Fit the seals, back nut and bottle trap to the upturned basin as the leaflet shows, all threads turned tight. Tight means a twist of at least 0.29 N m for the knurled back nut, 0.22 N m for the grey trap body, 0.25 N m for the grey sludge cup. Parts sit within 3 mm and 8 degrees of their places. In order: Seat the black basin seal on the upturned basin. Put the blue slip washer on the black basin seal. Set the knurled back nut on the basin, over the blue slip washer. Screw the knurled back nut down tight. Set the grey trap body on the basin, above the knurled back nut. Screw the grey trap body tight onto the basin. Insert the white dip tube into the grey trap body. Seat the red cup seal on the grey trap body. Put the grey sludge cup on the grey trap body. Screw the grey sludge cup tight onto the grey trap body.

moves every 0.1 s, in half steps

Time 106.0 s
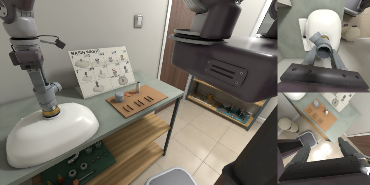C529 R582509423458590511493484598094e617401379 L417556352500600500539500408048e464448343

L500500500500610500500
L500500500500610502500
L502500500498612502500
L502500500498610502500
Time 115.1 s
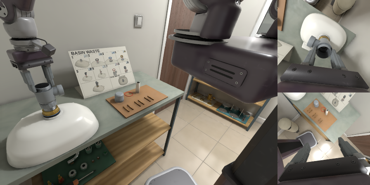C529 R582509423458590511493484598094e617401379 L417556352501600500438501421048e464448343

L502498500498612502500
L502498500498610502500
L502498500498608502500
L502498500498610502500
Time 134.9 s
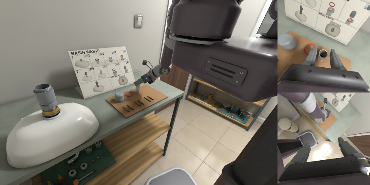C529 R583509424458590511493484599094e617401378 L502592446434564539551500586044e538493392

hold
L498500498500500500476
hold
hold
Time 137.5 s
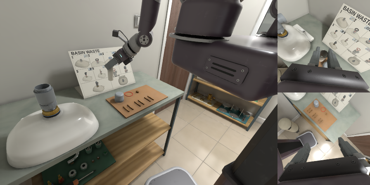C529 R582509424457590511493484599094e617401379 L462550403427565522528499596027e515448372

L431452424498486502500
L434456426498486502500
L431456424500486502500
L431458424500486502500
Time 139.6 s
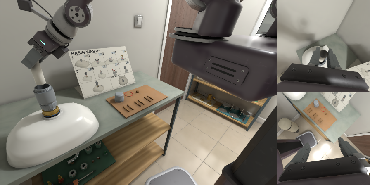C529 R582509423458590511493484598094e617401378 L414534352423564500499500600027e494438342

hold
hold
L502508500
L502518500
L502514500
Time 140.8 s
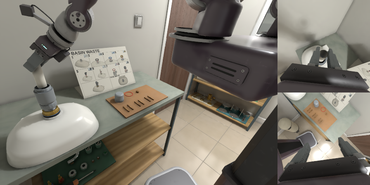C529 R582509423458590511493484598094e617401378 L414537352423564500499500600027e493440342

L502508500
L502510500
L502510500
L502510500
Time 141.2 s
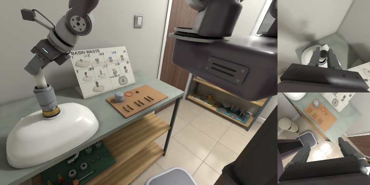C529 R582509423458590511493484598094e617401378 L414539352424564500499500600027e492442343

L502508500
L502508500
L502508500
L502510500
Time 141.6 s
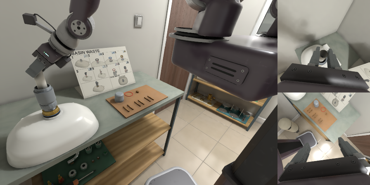C529 R582509423458590511493484598094e617401378 L414541352423564500499500600027e491444343

L502510500
L502508500
L502508500
L502508498
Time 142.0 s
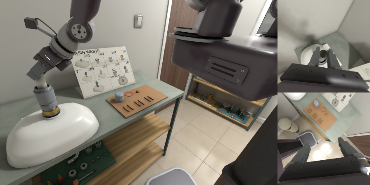C529 R582509423458590511493484598094e617401378 L414544352423564500499500600027e490446343

L502508498
L502508500
L502510500
L502510500
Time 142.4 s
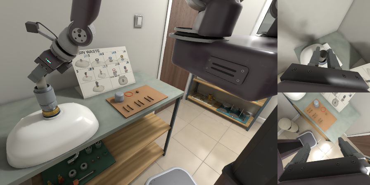C529 R582509423458590511493484598094e617401378 L414546352423564500499500600027e489448343

L504510500
L504508500
L502508500
L502508500
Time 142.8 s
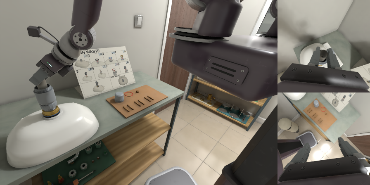C529 R582509423458590511493484598094e617401378 L414549352423564500499500600027e488450344

L502508500
L502508500
L502510500
L502512500
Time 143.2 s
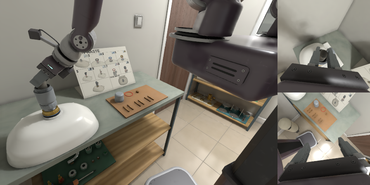C529 R582509423458590511493484598094e617401379 L414550352423564500499499600027e487451344

hold
L500500500500500498500
hold
hold
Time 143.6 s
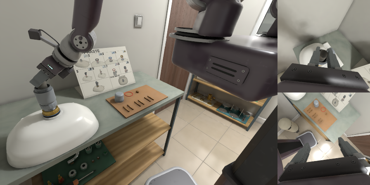C529 R582509423458590511493484598094e617401378 L414550352423564500499499600027e487451344

hold
hold
hold
L502500500500500500517
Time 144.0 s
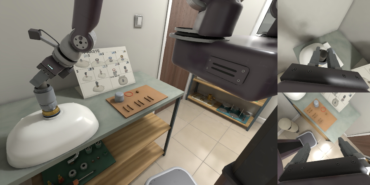C529 R582509423458590511493484598094e617401378 L414550352423564500499499600027e487451344

hold
hold
hold
hold
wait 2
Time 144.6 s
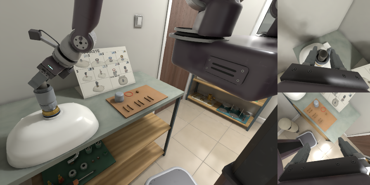C529 R582509423458590511493484598094e617401378 L414550352423564500499499600044e487451344

L502472500500500498526
L506450504
L521450521500500500500
L540464542
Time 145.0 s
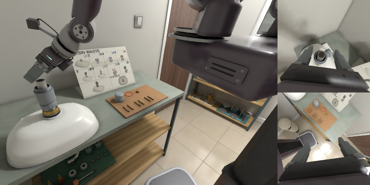C529 R582509423458590511493484598094e617401379 L415543354424565500499500600070e491444344

L556488563
L564514574500500500460
L569530580500500500460
L569538578500502500466
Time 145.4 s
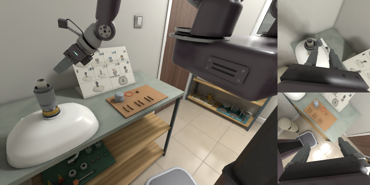C529 R582509423458590511493484598094e617401378 L429544369423564499499500600030e496443355

L567540576500506500500
L569544576500510500500
L567546576502518500500
L567548578502526498500
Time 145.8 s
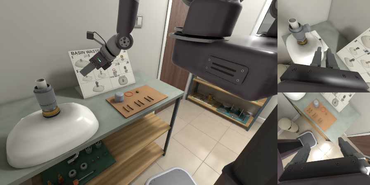C529 R582509424458590511493484598094e617401378 L443554385423564505506500600019e502451367

L567548580500530498500
L569550580500530500500
L569552578502530500500
L567552576502530498500
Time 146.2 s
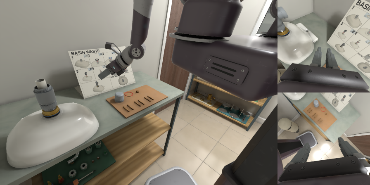C529 R582509424458590511493484598094e617401378 L457565402426564520527501596019e509461376

L565552576502530498500
L567554576502530500500
L566556574500530500500
L564556574500530498500
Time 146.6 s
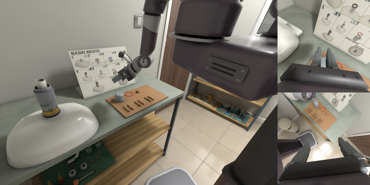C529 R582509424458590511493484598094e617401378 L471577419431564535546501589019e516472383

L564558574502530498500
L564560570502530498500
L562560567500530498500
L558558563500528498500
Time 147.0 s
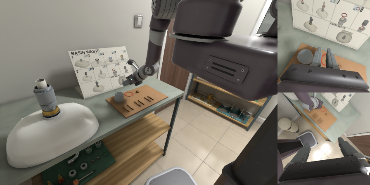C529 R582509424458590511493484598094e617401378 L484590434441564548564501577019e522486388

L549550551502524500500
L534536536502518500500
L519520519
hold
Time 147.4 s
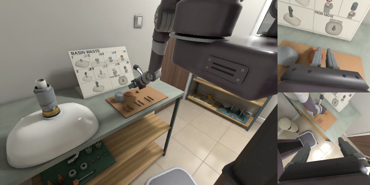C529 R582509424458590511493484598094e617401378 L492598443447564555572501569019e526495390

L500500498500502498500
L500498498
hold
hold
hold
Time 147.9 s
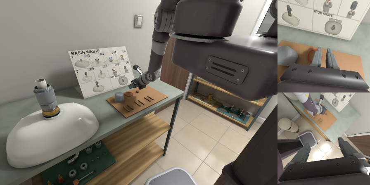C529 R582509424458590511493484599094e617401378 L492598443448564556573500568019e525495389

L498498496
hold
hold
hold
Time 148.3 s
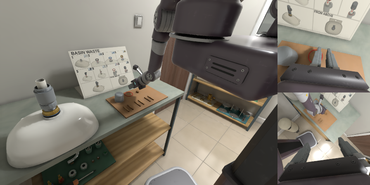C529 R582509424458590511493484598094e617401378 L492598443448564556573500568019e525495389

L504516498500508500500
L506532498500514500500
L504534498500510500500
L502528498
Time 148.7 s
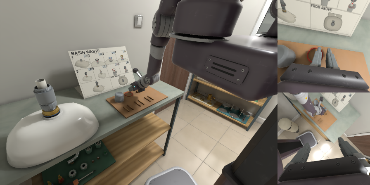C529 R582509424458590511493484599094e617401378 L492604443451565559577500563019e524500388

L502516498
hold
hold
hold
L500500498
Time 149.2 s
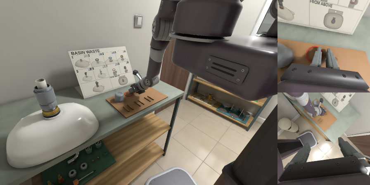C529 R582509424458590511493484598094e617401378 L493606443452565559577500563019e524503388

L500504498
L500504498
L500504498
L500504498
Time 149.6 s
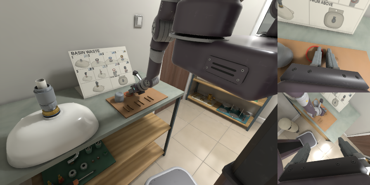C529 R582509424458590511493484598094e617401378 L492607443452565559577500563019e524504388

L500498496
hold
hold
hold
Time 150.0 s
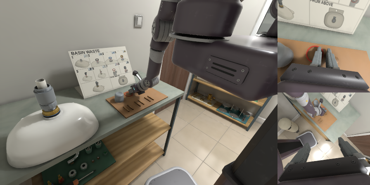C529 R582509424458590511493484599094e617401378 L492607443452565559577500563019e524504388

hold
L502498498
L502498498502500500481
hold
hold
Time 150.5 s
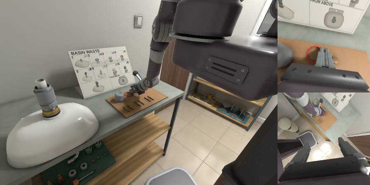C529 R582509424458590511493484598094e617401378 L493607443452564559577500563003e524504387

hold
hold
hold
L500484498
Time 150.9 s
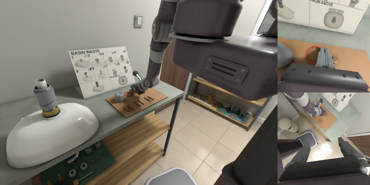C529 R582509424458590511493484599094e617401378 L493607443452564559577500563003e524504387

L498468496
L489454489500490500500
L479442479500480500500
L464430464498472500500
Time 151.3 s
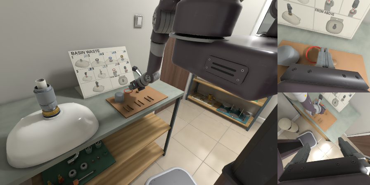C529 R582509424458590511493484599094e617401378 L490598441448564556573499568003e524494388

L451426451498466502500
L443426441500462502500
L438432437500462502500
L436434436500462500500
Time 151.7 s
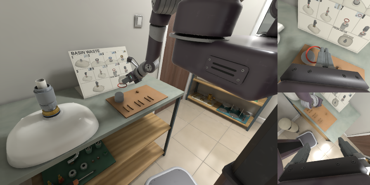C529 R582509424458590511493484599094e617401379 L479582429435564541554500584003e521479387

L436438434500464500500
L436438430498462502500
L436440430498462502500
L436444430500462502500
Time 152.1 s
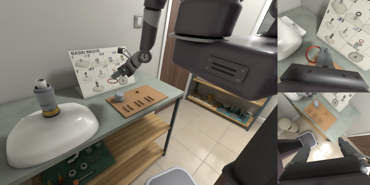C529 R582509424458590511493484599094e617401379 L465569415427565523530500595003e515466383

L434444428500462502500
L434446428498464500500
L434448428498464500500
L434450428500462502500
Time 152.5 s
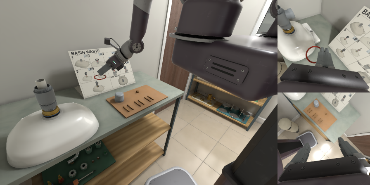C529 R582509424458590511493484599094e617401379 L451558400424565503504500600003e507456378

L434450426500462502500
L433454424498462500500
L433456424498462500500
L433458424500464500500
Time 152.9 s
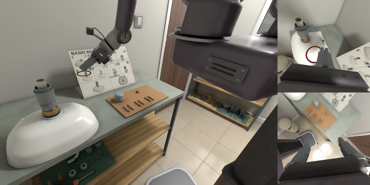C529 R582509424458590511493484599094e617401379 L437548384426565482477500597003e499448372

L433462422500464502500
L431468420500462502500
L433474422498464500500
L436482426498466500500
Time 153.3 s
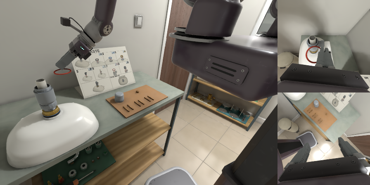C529 R582509423458590511493484598094e617401378 L422542368433565463452500588003e489446366

L440492431500468502500
L453502443500474502500
L466508458500482500500
L483506477500490500500
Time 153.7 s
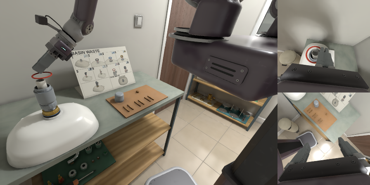C529 R582509423458590511493484598094e617401378 L411542356441565451436500577003e481449363

hold
hold
hold
hold
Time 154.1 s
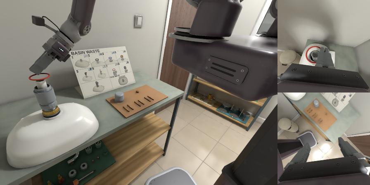C529 R582509423458590511493484598094e617401378 L411543355442564450435500576003e480450363

hold
hold
L504496500
L504496500
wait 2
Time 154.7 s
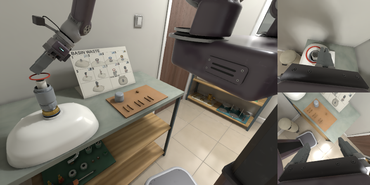C529 R582509423458590511493484598094e617401378 L411543355442564450435500576003e480450363

L500508496
L500520494
L502524494
L502524496
